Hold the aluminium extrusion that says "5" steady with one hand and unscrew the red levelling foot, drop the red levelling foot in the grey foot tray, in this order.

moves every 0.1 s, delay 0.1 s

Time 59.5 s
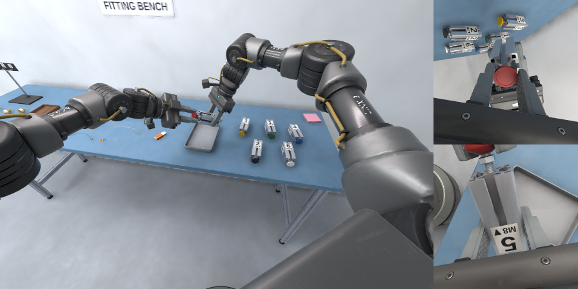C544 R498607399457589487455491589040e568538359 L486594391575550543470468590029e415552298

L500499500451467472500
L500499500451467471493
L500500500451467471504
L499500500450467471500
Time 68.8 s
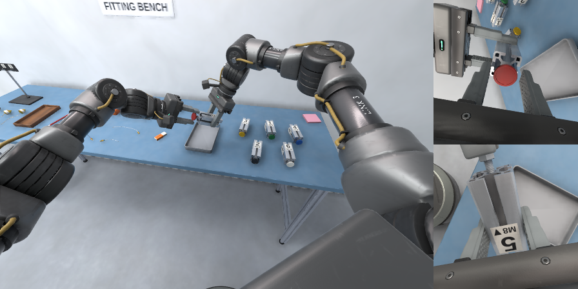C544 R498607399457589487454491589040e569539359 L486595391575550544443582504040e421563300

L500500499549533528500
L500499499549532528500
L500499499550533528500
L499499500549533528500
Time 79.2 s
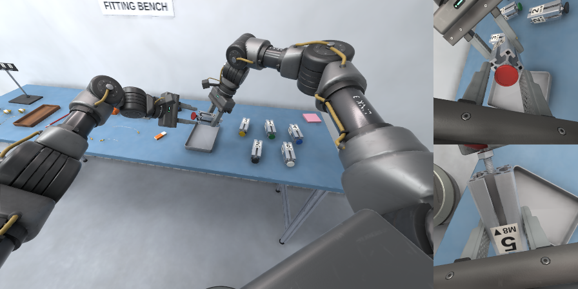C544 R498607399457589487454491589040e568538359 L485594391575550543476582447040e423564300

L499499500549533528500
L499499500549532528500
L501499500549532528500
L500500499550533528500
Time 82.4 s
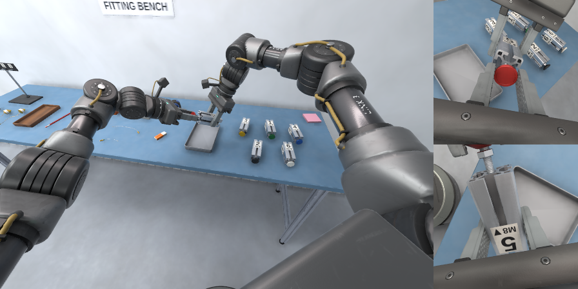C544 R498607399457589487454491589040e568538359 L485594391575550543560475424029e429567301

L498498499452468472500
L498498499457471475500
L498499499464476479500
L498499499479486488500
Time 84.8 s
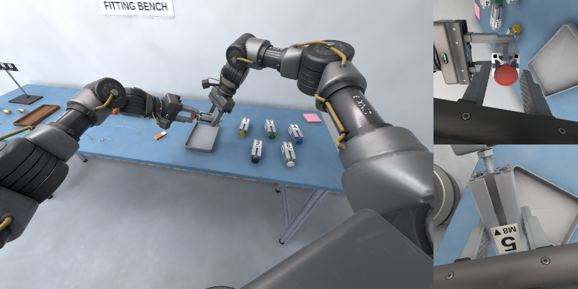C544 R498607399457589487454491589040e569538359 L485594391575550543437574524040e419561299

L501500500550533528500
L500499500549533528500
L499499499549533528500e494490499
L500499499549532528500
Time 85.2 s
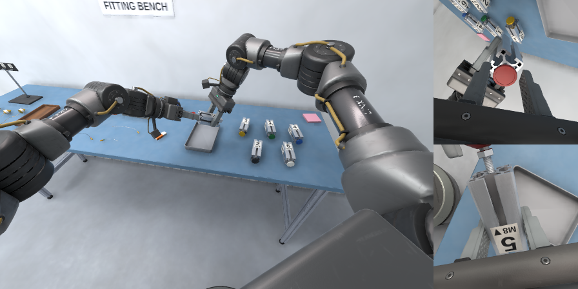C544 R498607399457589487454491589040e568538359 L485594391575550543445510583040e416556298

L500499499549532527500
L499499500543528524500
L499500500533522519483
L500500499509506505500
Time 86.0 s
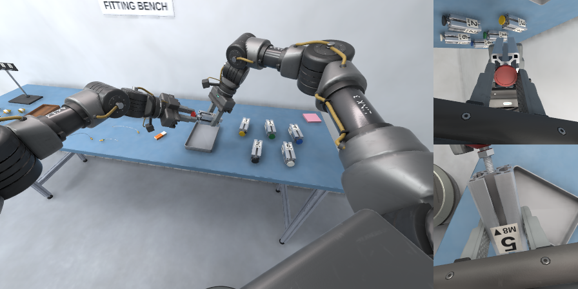C544 R498607399457589487455491589040e568538359 L485593391575550543457486589029e415555298

L500499500451467472493
L500500500451467471504
L500500500450466471500
L500500500451467472500
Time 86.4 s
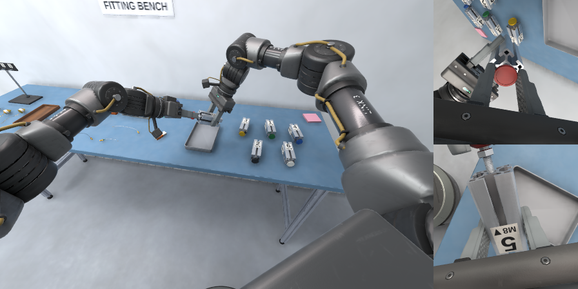C544 R498607399457589487455491589040e568538359 L485593391575550543434559547029e418560299

L500499500451467472500
L500500500451467472500
L500500500451467472500
L499500500450467472500
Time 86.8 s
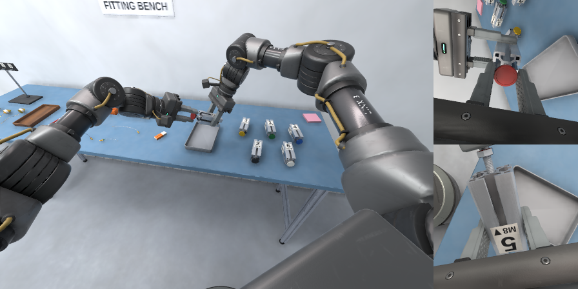C544 R498607399457589487455491589040e568538359 L485593391575550544460587470029e421564300

L499500500450467472500
L499499500450467472500
L499499499450467472500
L499499499451467472500
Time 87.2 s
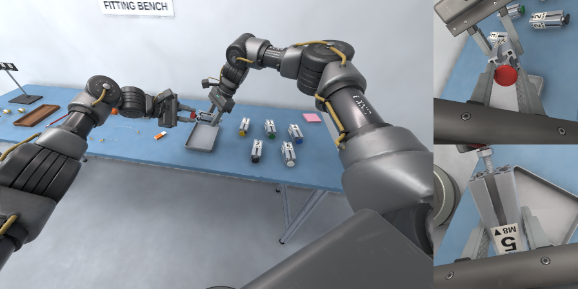C544 R498607399457589487455491589040e568538359 L485593391575550544517549415029e426566300

L499500499451467472500
L499499499451468472500
L499499499451467471500
L499499499451467471500
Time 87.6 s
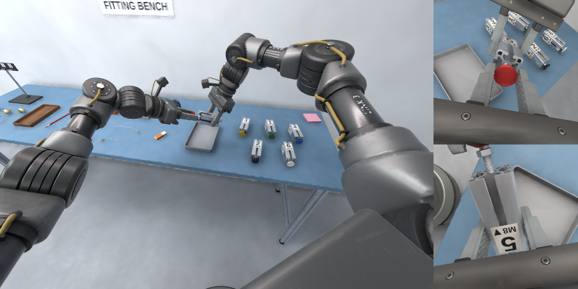C544 R498607399457589487454491589040e568538359 L485593390575550544561476424029e429568301

L499499499451468472500
L498499499457472475500
L499499499465477480500
L499499499479486488500
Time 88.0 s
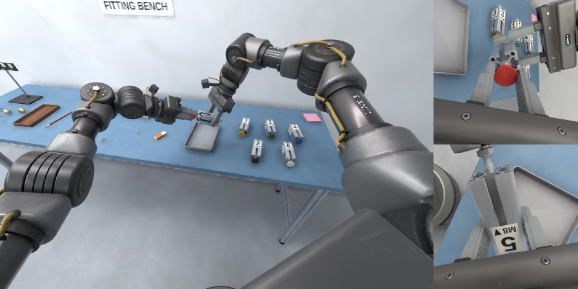C544 R498607399457589487454491588040e568538359 L484593390575550543562424481029e431569301

L499498499491494495500
L499499499
hold
hold
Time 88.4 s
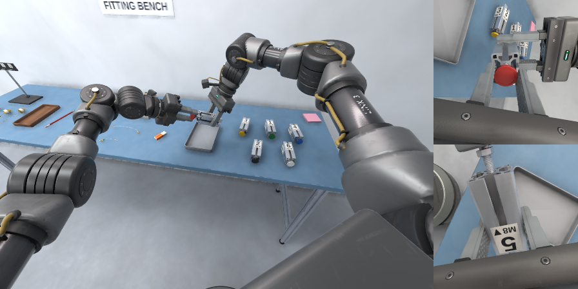C544 R498607399457589487454491588040e568538359 L485593390575550543559420491029e431569301

L499499500513509507511
L499499500527518515500
L500499500539526523500
L500500500546530527500
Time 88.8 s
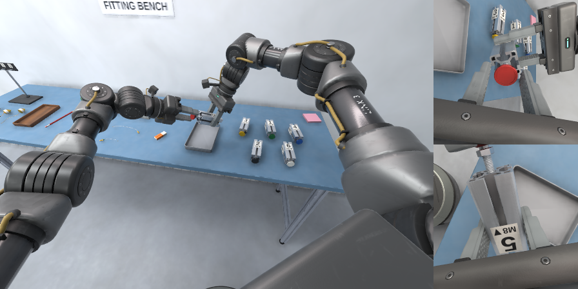C544 R498607399457589487455491589040e568538359 L484593390575550543566438457040e430568301

L501500500549533528500
L501500500550534528500
L500499500550533528500
L500500499550533528500
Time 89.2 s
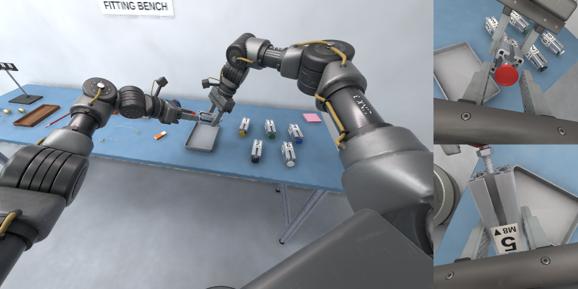C544 R498607399457589487455491589040e568538359 L485593391575550543545508411040e428566301

L500499500550533528500
L500499500550533528500
L501499499550532528500
L500500499549532528500
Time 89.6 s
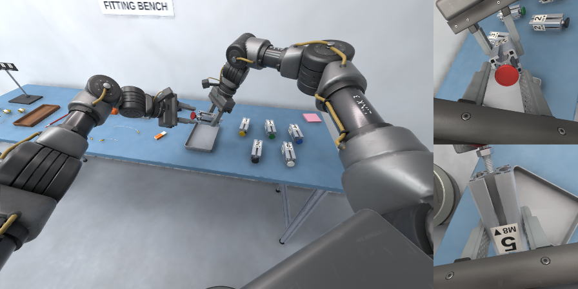C544 R498607399457589487454491589040e568538359 L485593391575550543491573432040e424565300

L499500500550533529500
L499499500549533529500
L500500499550533528500
L501499499550533528500
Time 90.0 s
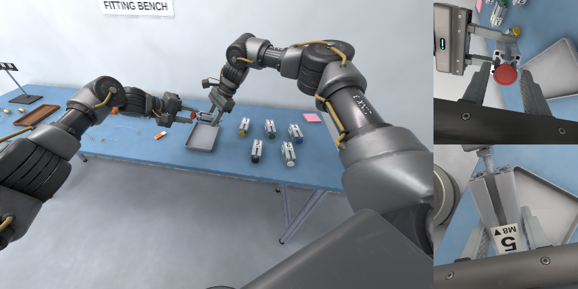C544 R498607399457589487454491589040e568538359 L485593391575550543443582504040e420561299

L499500499549532528500e490494498
L500499500549532528500
L500500500549533528500
L500500500549533528500
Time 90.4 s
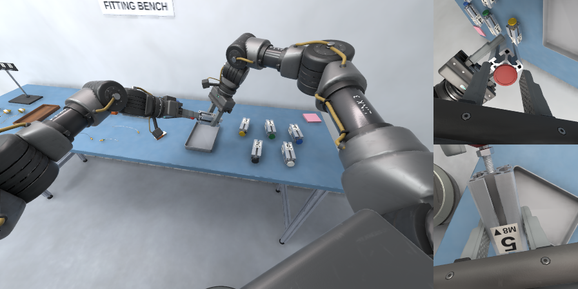C544 R498607399457589487454491589040e569538359 L485593391575550543438529573040e416558299

L500499500550533528500
L499499499548532527500
L499499499544529525500
L500499499533522519483
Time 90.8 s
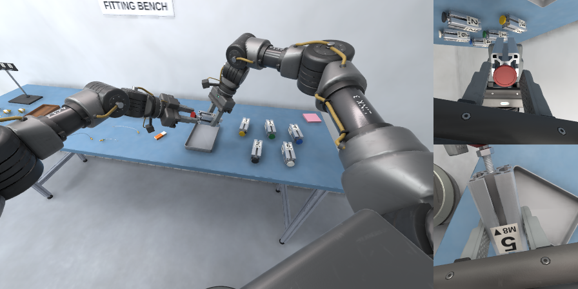C544 R498607399457589487454491589040e569538359 L485593391575550543478457588040e414552298

L501500500509506505500
L500500500484489490500
L500500500464476479500
L500499500454469474500
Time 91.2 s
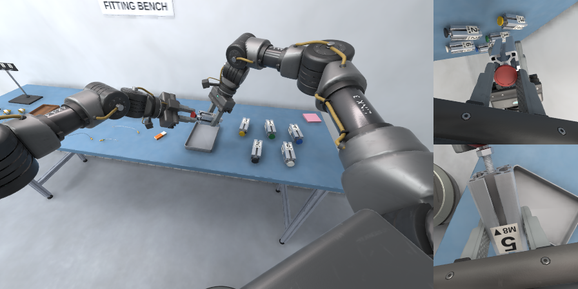C544 R498607399457589488455491589040e568538359 L485593391575550543470468590029e414553298

R500499499 L500499500451467472493
L500500500450466471504
L500500500451466471500
L499500500451466472500
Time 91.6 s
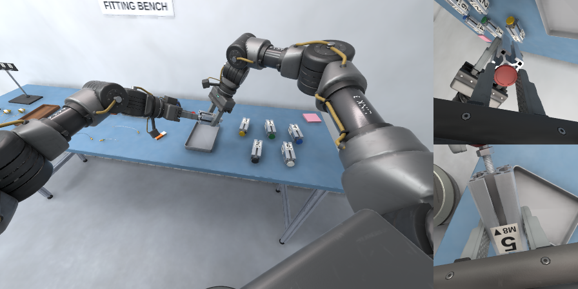C544 R498607399457589487455490589040e568538359 L485593390575550543435543563029e416559299

L499500500451467472500
L500500501450467472500
L500500501450467472500
L500500500450466472500
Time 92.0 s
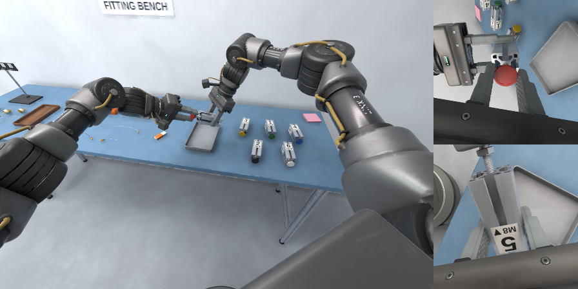C544 R498607399457589487455491589040e569538359 L485593391575550543450586489029e421562300

L499500500451467472500
L499500499451467472500
L499499500450467472500
L499499500450467472500
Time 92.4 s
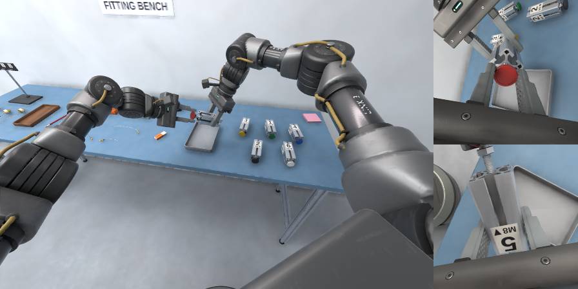C544 R498607399457589487455491589040e569538359 L485593390575550544502564424029e424566300

L499499500450467472500
L499500499450467472500
L499499499451467472500
L499499499451467471500
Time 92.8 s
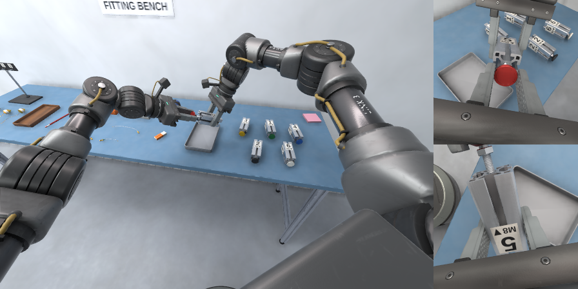C544 R498607399457589487455491589040e568538359 L485593390575550544553494416029e428567301

L499499499451468472500
L499499499451468472500
L499499499457471475500
L499499499465477480500
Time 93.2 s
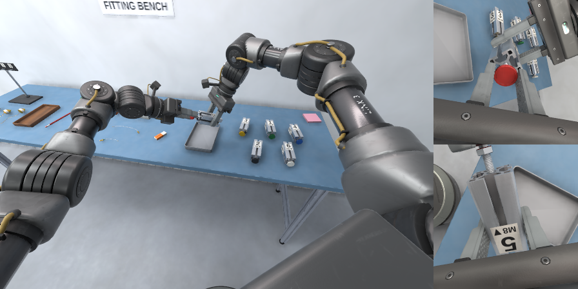C544 R498607399457589487454491589040e568538359 L484593390575550544565431468029e430569301

L498499499479486488500
hold
L499499499499499499500
hold
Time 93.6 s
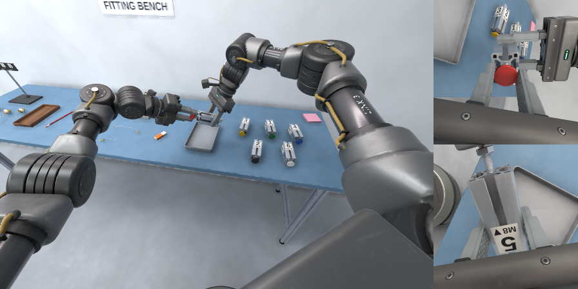C544 R498607399457589487454491588040e568538359 L484593390575550543559420491029e431569301

hold
L499499500513509507511
L499499500527518515500
L500499500539526522500
L500500500546530526500
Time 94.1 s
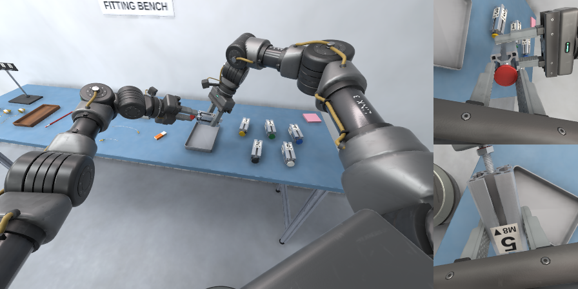C544 R498607399457589488455491589040e568538359 L484593390575550543564428472035e430568301

L501500500549532528500
L501500500550533528500
L501499500550533529500
L501499499550533529500
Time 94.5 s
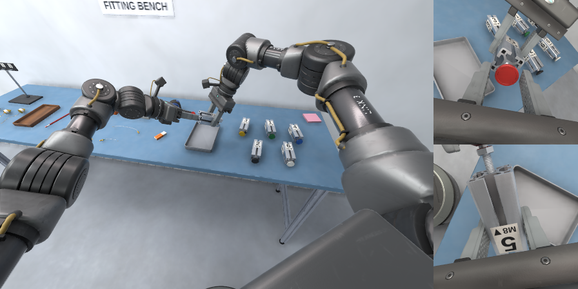C544 R498607399457589487455491589040e569538359 L485593391575550543550499414040e428566301

L500500499550533528500
L499500500550533528500
L499500500550533529500
L500499499549532528500
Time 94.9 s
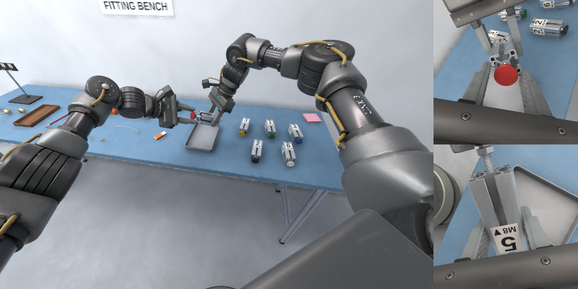C544 R498607399457589487454491589040e569538359 L485593391575550543498567426040e424565300

L500499499549533528500
L500499499549533528500e492493499
L500499500550533528500
L500500500550533528500
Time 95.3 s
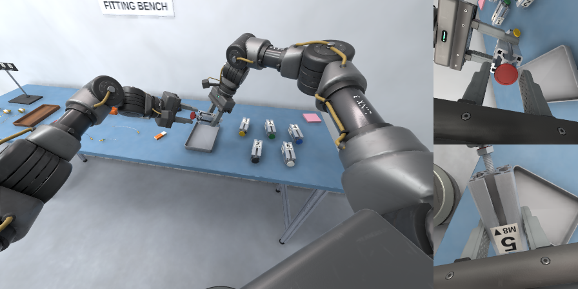C544 R498607399457589487454491589040e569538359 L485593390575550543447585494040e420562299

L499500500550532528500
L500500499550533529500
L500499499549532528500
L500499500550533528500
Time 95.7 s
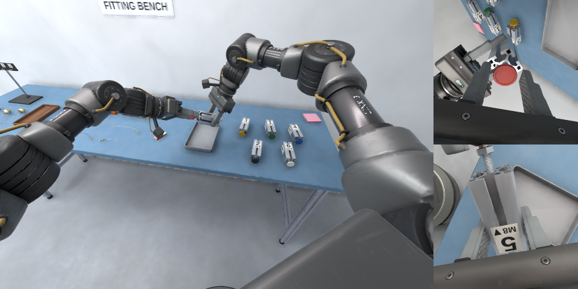C544 R498607399457589487454491589040e569538359 L485593391575550543436538567040e416558298

L500500500549533528500
L499500500549532528500
L500499499543528524500
L500499499534522519483
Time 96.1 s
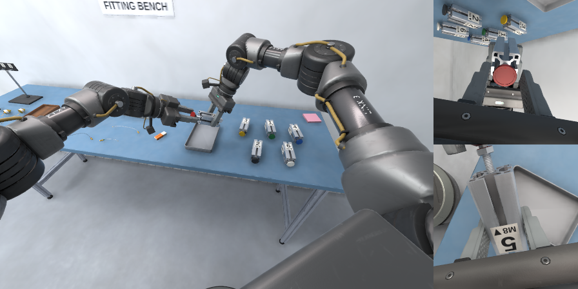C544 R498607399457589487454491589040e568538359 L485593391575550544472464589040e413552298

L500499499509506505500
L499500500483489491500
L500500500464476479500
L500500500455470474500
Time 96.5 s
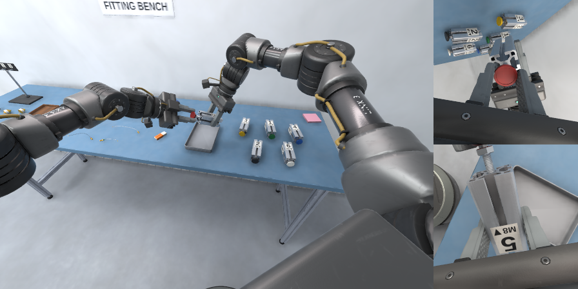C544 R498607399457589487455491589040e568538359 L485593390575550543475460588029e414553298

L500500500451467472500
L500499500450467471493
L500500500451467471504
L500500500451467472500
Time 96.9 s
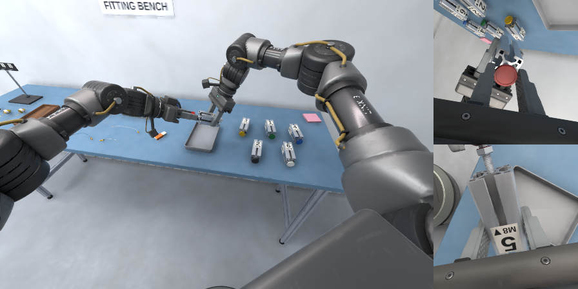C544 R498607399457589487455491589040e569538359 L485593390575550543437534570029e416558299

L500500500451467472500e512515503
L500499500451467472500
L500500500450467472500
L500500500451467472500
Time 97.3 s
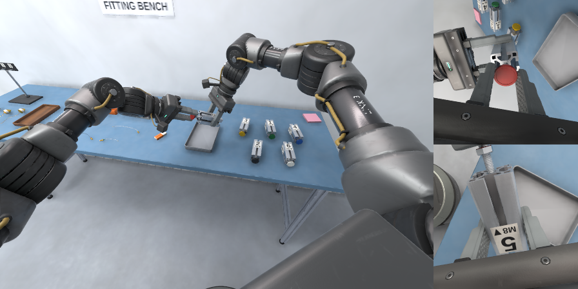C544 R498607399457589487455491589040e569538359 L485593390575550543445584499029e421563299

L499500500450467472500
L499500500450467472500
L499499500450467472500
L499499499450467472500
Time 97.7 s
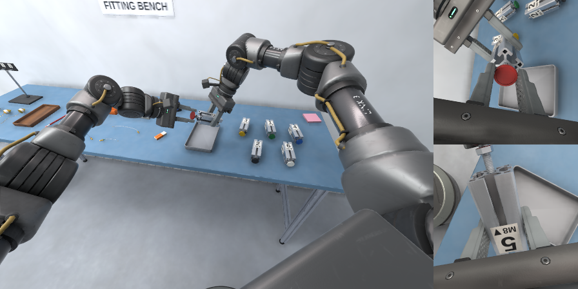C544 R498607399457589487455491589040e568538359 L484593390575550543494570429029e425565300

L499499499450467472500
L499499499451467472500
L499499499451467472500
L499499499451467471500
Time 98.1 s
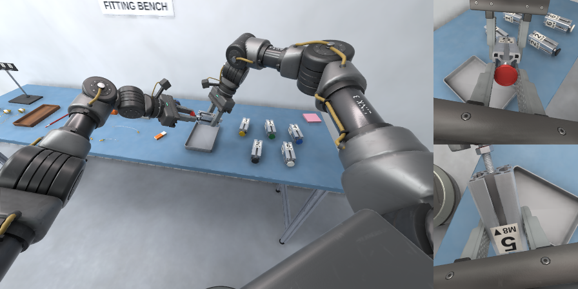C544 R498607399457589487455491589040e568538359 L484593390575550544548504412029e428568301

L498499499450467471500
L499499499451468472500
L499499499457471475500
L499499499465477480500
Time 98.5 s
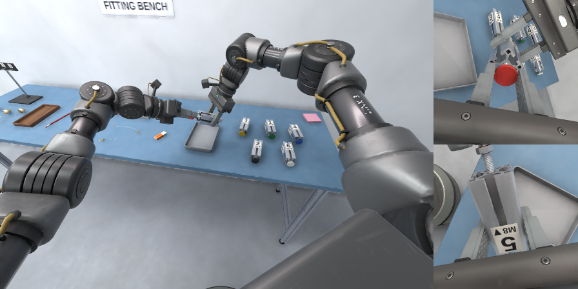C544 R498607399457589487454491589040e568538359 L484593390575550543566436461029e430569301

L499499500479486488500
L498498500491494495500
hold
hold
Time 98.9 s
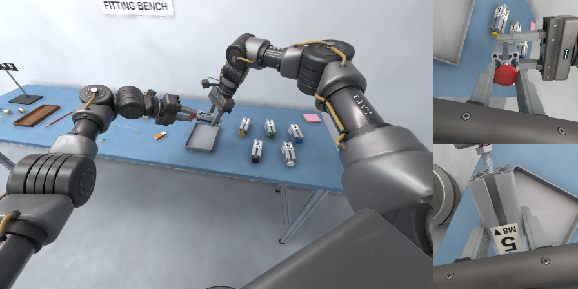C544 R498607399457589487454491588040e568538359 L484593390575550543559420490029e431569301

L499499500513508507511
L499499500527517515500
L500500500539526523500
L501500500546530526500
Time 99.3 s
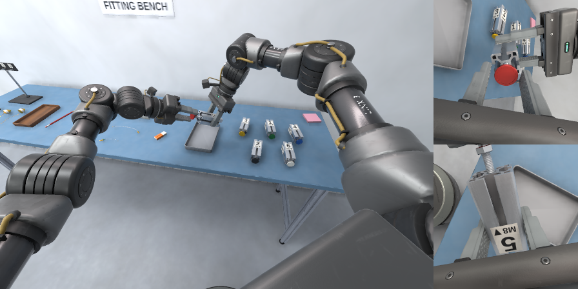C544 R498607399457589487455491589040e569538359 L484593390575550544565433465040e430569301

L501500500549533528500
L501500500549533528500
L500499500550533529500
L501500500549533528500
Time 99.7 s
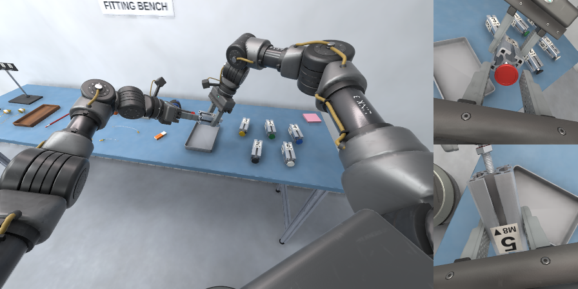C544 R498607399457589487455491589040e569538359 L484593391575550543551499414040e428567301

L500500499550533528500
L499499500550532528500
L500499499550533528500
L500499500550533529500
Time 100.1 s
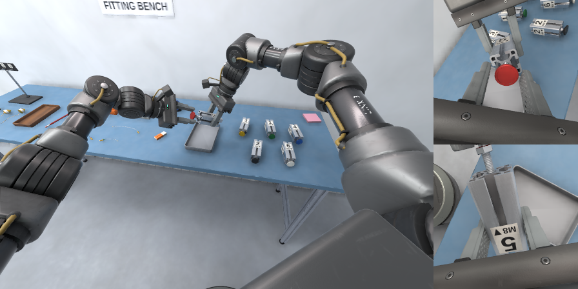C544 R498607399457589487454491589040e569538359 L484593390575550544498568426040e424565300

L500499500549532528500
L500500500550532528500
L499500499549533528500
L500500499550533529500
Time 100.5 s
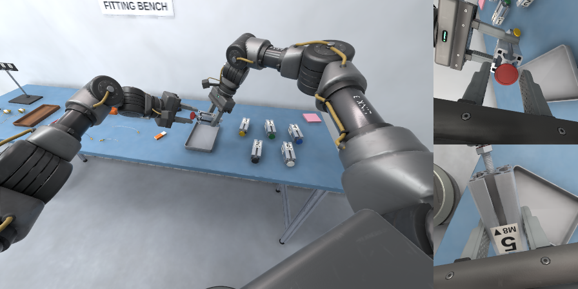C544 R498607399457589487454491589040e568538359 L485593390575550544447585494040e419562299

L499499500549532528500
L500500499549532528500
L499499500549533528500
L500499499550533528500
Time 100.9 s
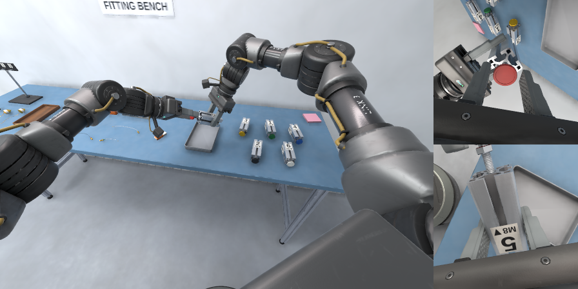C544 R498607399457589487454491589040e569538359 L484593390575550544434547559040e416559298

L500499500550533528500
L500500500548532528500
L500500500543529525500e499489500
L500499499533522519483
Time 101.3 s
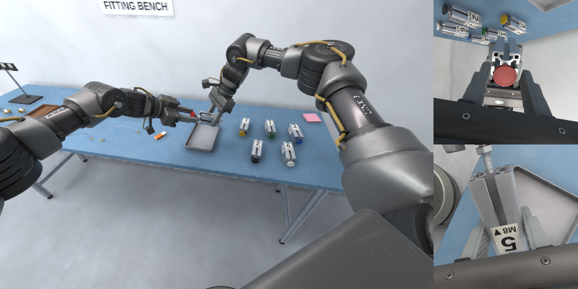C544 R498607399457589487454491589040e569538359 L484593391575550544472464589040e414552298

L500499499509506504500
L500499499484489490500
L500500500464476479500
L500499500454470474500
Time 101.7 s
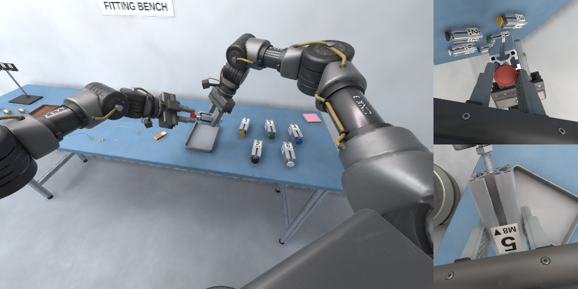C544 R498607399457589488455491589040e569538359 L484593390575550543475460588029e414554298

L500500500451467472500
L500500500450466472493
L500500500451467472504
L499500500451467472500
